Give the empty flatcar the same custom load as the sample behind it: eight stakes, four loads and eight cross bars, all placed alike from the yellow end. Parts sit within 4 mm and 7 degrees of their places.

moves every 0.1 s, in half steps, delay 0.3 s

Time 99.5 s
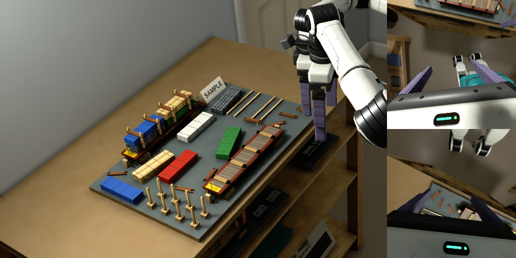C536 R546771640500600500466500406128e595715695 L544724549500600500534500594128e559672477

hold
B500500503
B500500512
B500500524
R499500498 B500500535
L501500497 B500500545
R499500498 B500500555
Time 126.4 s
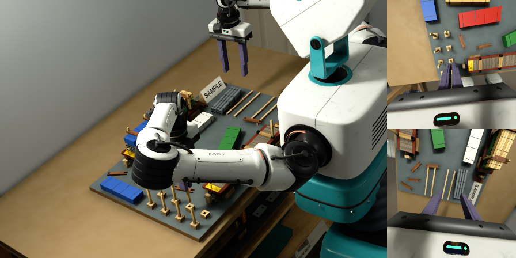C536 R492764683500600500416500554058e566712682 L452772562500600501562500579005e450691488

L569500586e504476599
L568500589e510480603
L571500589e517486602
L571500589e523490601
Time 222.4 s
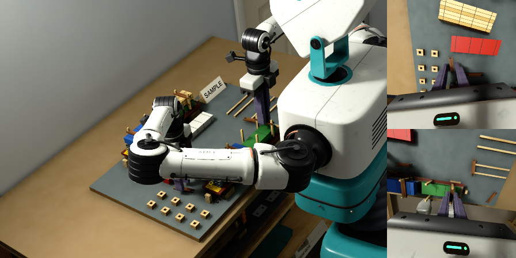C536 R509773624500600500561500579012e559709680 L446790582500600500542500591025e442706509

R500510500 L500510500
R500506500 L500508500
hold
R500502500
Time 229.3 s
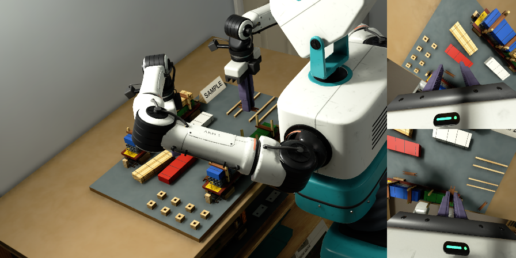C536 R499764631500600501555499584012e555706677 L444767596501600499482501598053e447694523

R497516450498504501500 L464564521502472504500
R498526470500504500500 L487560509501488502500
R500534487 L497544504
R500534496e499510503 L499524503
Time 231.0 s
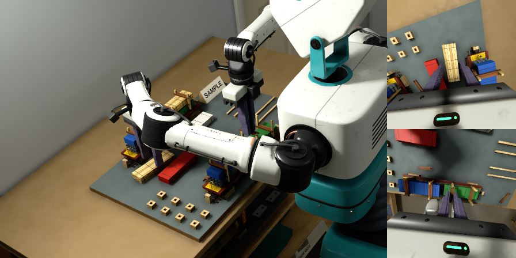C536 R497769608500600500562500579012e541705669 L424785608500600500431500573053e448706538

R500528500 L500506500
R500528500 L498512501
R500522500 L497520499
R500516500 L499524498
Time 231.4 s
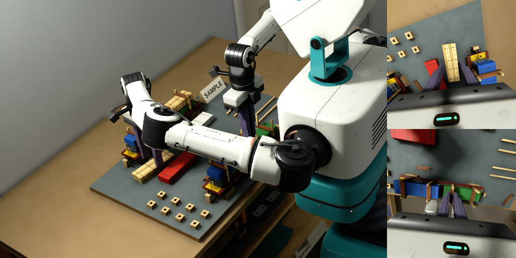C536 R497774608500600500562499579012e541707669 L424785608500600500431500573053e448706538

R500510500 L500522500
R500506500 L500516500
R500504500 L500508500
hold
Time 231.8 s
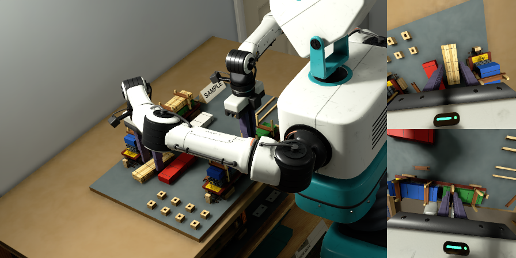C536 R497778608500600500562500579012e540710669 L424789608500600500431501573053e448708539

hold
hold
R500500500500500500510 L500500500500500500477
R500500500500500500509
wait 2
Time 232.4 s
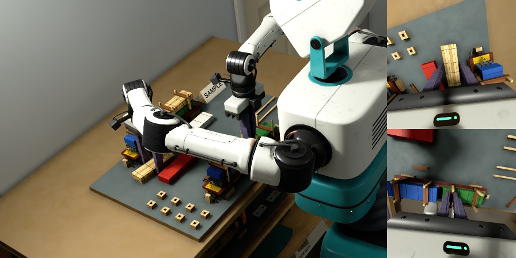C536 R497779608500600500562500579012e540710669 L424791608500600500431500573053e447709539

hold
hold
hold
hold
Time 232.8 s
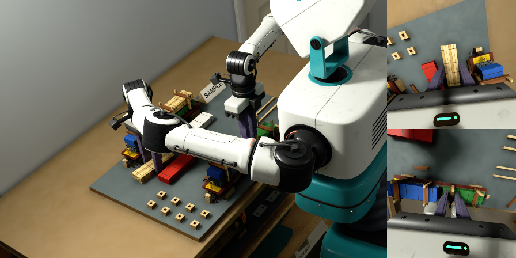C536 R497779608500600500562500579022e540710669 L424791608500600500431500573042e447709539

R500486500 L500490500
R501470502 L501478502
R508446512500502500500 L507458501
R520432526500504500500 L516440501
R539444545500508500500 L538432503500498500500
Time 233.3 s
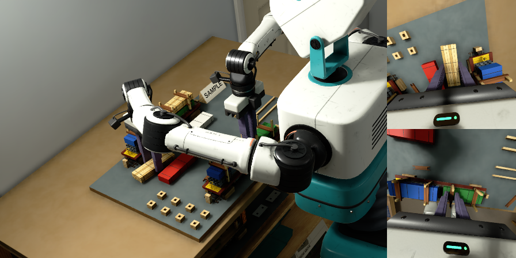C536 R497777608500600500562500579021e540710669 L424790608500600500431500573041e448709539

R555466564500512500504 L559430506e511448490
R564484575499516498500 L576430508500496500500
R567494578499516498500 L585434508
R568500580502516499500 L589450506499496498500
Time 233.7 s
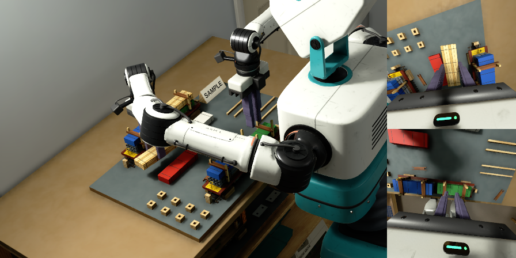C536 R501766614500600500564500576021e548704673 L428779609500600500431500572041e448703537

R567502578502516499500 L590468508499494498500
R567500578499516498500 L588484509499494498500
R568500580499516498500e615518508 L588496509499496498500
R566500581502516499500e612514499 L588500509500496500500
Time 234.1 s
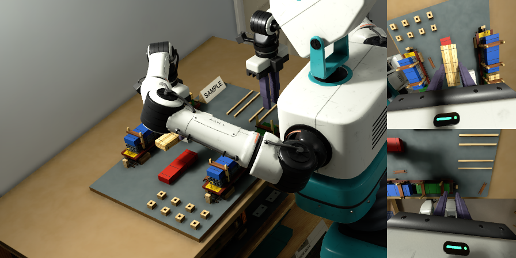C536 R516763631499600500573501568025e570706682 L446765610500600500429499570041e451692535

R567500578502514499500 L588500509500494500500
R563500573502514499500 L588500509
R555500566501512497500 L588500509501496497500
R536500544501508497500 L588500509499494498500e528480528
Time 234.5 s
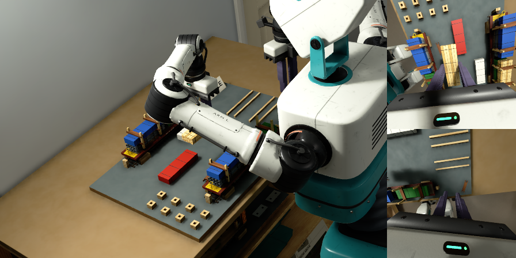C536 R532763650499600499582501558025e595710685 L467763612499600500426499567041e454688538

R521500523502506499500 L588500509
R507500510 L584500506500496500500
L578500507502496499500
L559500506
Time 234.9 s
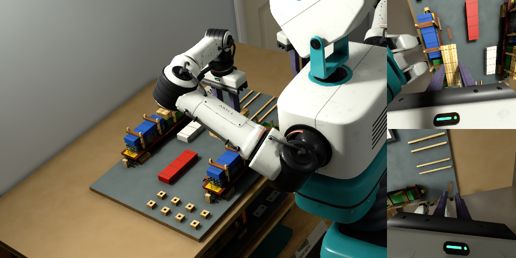C536 R542763662500600499586501551025e612715681 L486763614499600500423500564041e460684544

L540502504499498498500
L521504502
L507506501
R500500500 L500508500
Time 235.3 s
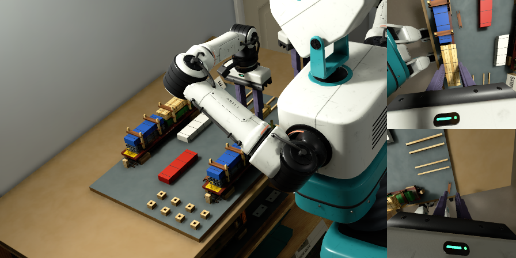C536 R543763663500600500586500550025e614715681 L501763616499600500422500562041e466681551

hold
L500504500
hold
hold
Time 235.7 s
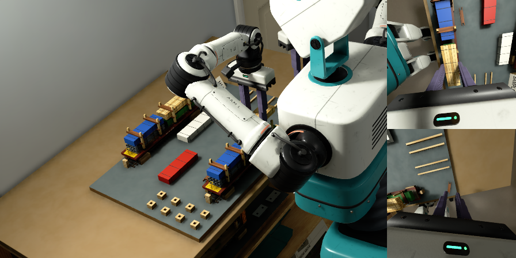C536 R543763663500600500586500550025e613715681 L503765616500600500421500562041e467681552

hold
L500502500
L500504500
L500508500
L500510500
L500514500
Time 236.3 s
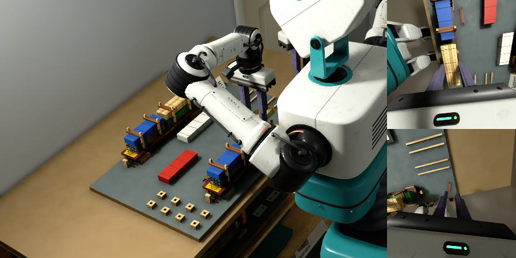C536 R543763663500600500586500550025e614715681 L503765616500600500421500562041e467682552

L500518500
L500528500
L500536500
L499530498
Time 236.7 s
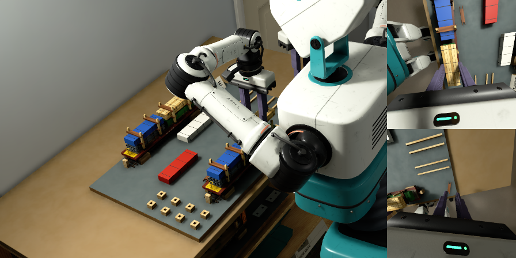C536 R543763663500600500586500550025e614715681 L503768616500600499421500562041e467683553

L500518500
L500510500
L500508500
hold
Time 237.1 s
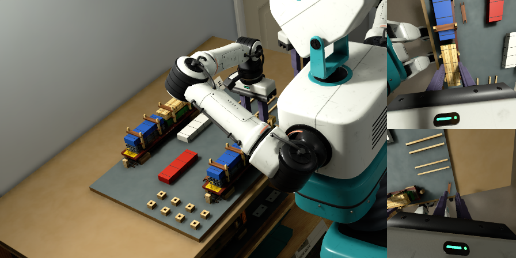C536 R543763663500600500586500550025e614715681 L503774616500600499422500562041e466685554

hold
hold
L500500500500500500511
hold
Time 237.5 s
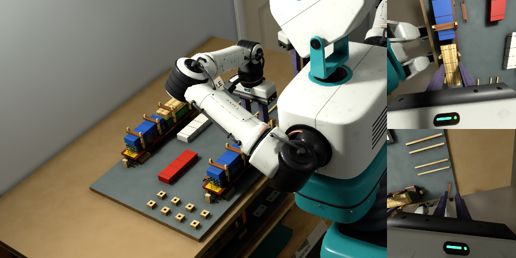C536 R543763663500600500586500550025e614715681 L503776616500600500421500562041e466686555

hold
hold
hold
hold
hold
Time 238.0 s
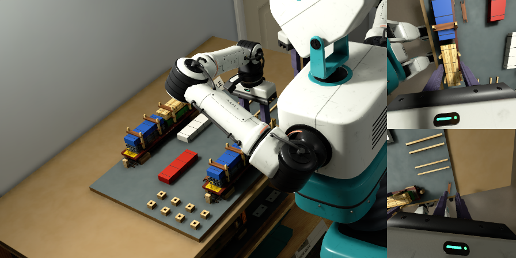C536 R543763663500600500586500550025e614715681 L503776616500600500422500562052e466686555

hold
R501508497 L500484500
R500520496 L497466499e504478487
R497538490 L482452491500498500500
R497556486 L464448478
R495566487 L436466463500496500500
R496568488 L414488452500494500472
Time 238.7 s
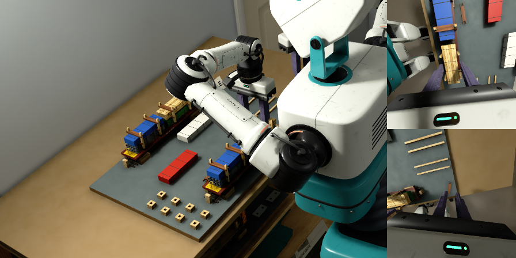C536 R543766662500600500586500550025e614716681 L503773616500600500422500562052e466684554

R499568494 L404500446500494500500
R499562498 L404502444500492500500
R500544500 L407512447498492501500
R500526500 L415524454498494501500e474514441
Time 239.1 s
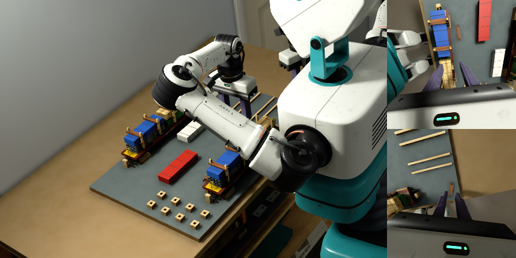C536 R542779659500600500586500550025e614718681 L490765608500600500420500559052e460682541

L440544466
R500502500 L466560482
L487570493498498501500
L497572499
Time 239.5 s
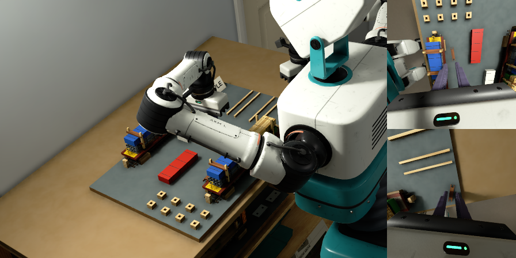C536 R542789659500600500586500550025e614721681 L470768597501600500417500555024e451685526

L500570500
L500566500
L500548500
L500528500
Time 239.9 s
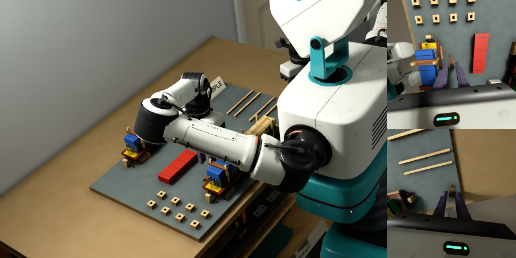C536 R542790659500600500586500550025e614721681 L466784595500600499416501554024e448692526

hold
hold
L500500500
hold
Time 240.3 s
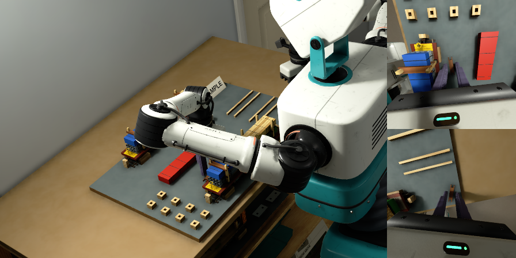C536 R542789659500600500586500550025e614721681 L465793595500600499416500554024e447697528

L500500500500500500475
hold
hold
hold
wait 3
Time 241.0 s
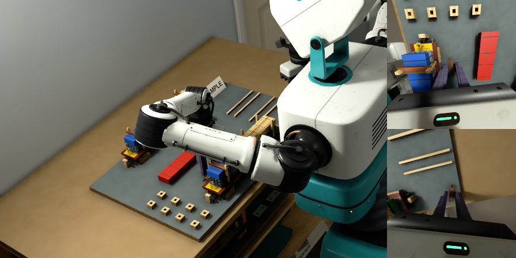C536 R542789659500600500586500550025e614721681 L465793595500600500416500554024e447697528

hold
L500486500
L500470500e505480493
L503446501e508470489
L505428502500494500500e511464486
L516420505500478500500e517456494
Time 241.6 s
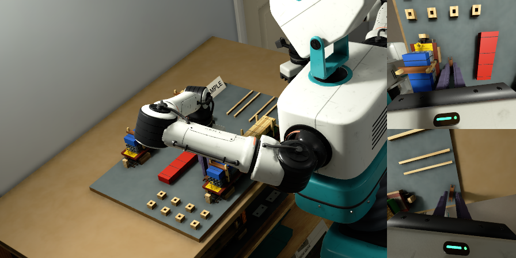C536 R542790659500600500586500550025e614721681 L465792595500600500416500554012e447696528

L529420512500460500500
L541428519500444500500
L549442522499434498500
L552468523499432498500
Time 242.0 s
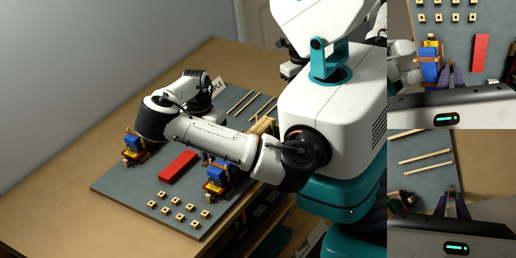C536 R542789659500600500586500550025e614721681 L467778595500600500412500548012e449689525

L552488523500430500500e535466534
L552498523500430500500e538466534
L552500523502430499500e538470534
L549502522502430499500e540472533
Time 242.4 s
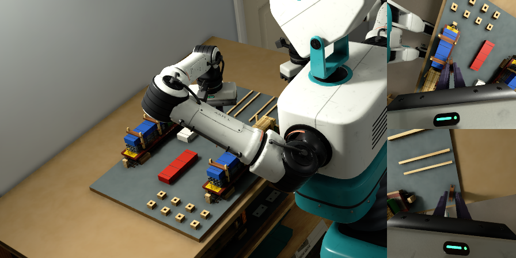C536 R542789659500600500586500550025e614721681 L477766600500600500400500504012e456679530

L549502522500432500500
L547500521500436500500
L540500517502446499500
L523504510502466499500
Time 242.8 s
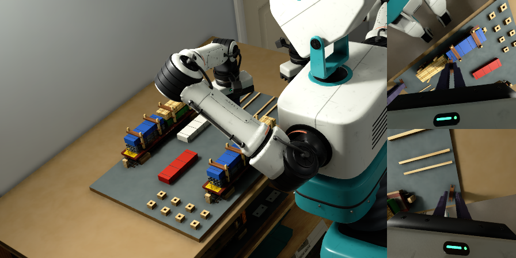C536 R542789659500600500586500550025e614721681 L488766604500600500412500452012e465672538

R500500500 L511506503500486500500
L503508501499496498500
L500506500
L500504500
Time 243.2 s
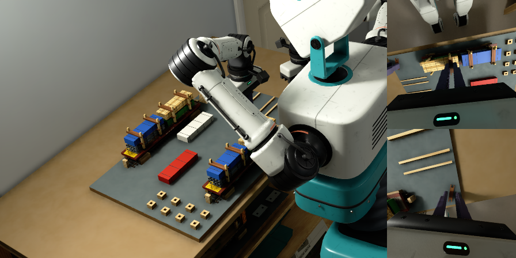C536 R542789659500600500586500550025e614721681 L497766608500600500437500423012e472669543

hold
hold
hold
L498502501
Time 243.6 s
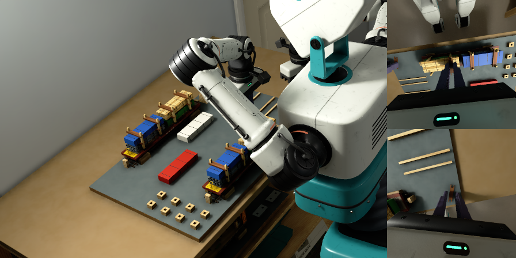C536 R542790659500600500586500550025e614721681 L497767608500600500438500421012e472669544

L498504501
L500506500
R500502500 L500508500
R500506500 L500512500
R499512498 L500514500
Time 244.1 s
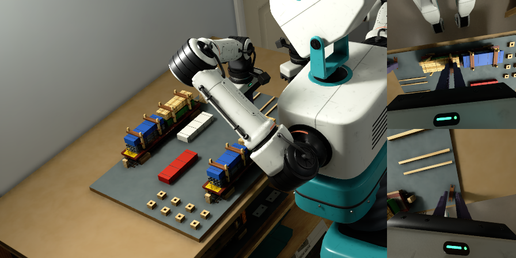C536 R542790659500600500586500550025e614721681 L497768608500600500438500422012e472669544

R499512498 L500514500
R500512500 L500514500
R500510500 L500510500
R500508500 L500506500
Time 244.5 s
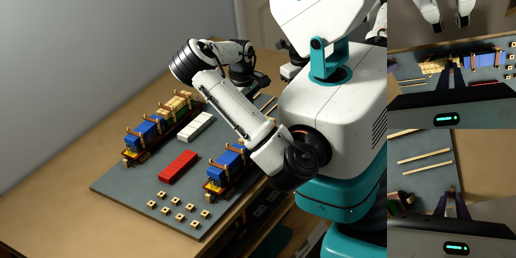C536 R542791659500600500586500550025e614721681 L497770608500600500438500422012e472670545

L502504499
hold
L500500500
hold
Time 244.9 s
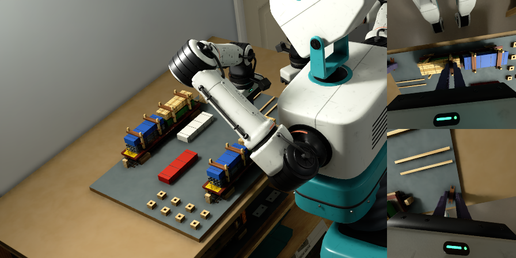C536 R542793659500600500586500550025e614721681 L497772608500600500438500422012e472671546

R498500501500500500475 L500500500500500500510
L500500500500500500509
R500500500
hold
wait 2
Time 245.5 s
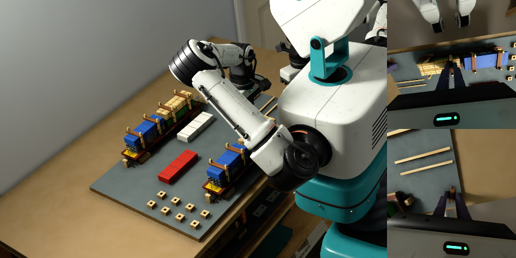C536 R542793659500600500586500550025e614721681 L497772608500600500438500422017e472671546

hold
hold
R500492500 L500488500
R499480498 L499472498
R495460496 L491448491
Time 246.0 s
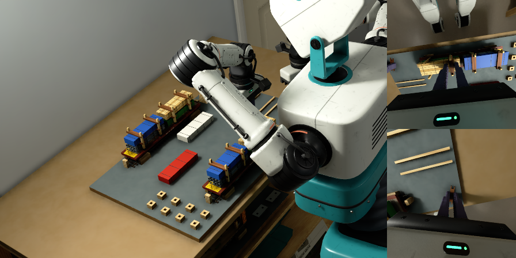C536 R542793659500600500586500550012e614721681 L497772608500600500438500422021e472671546

R490442489500496500500 L480432479
R476434474500492500500e462476513 L461430459e495486469
R463432458499488498500 L446440440500500500540e479480416
R451432449499484498500 L436464429502500499540
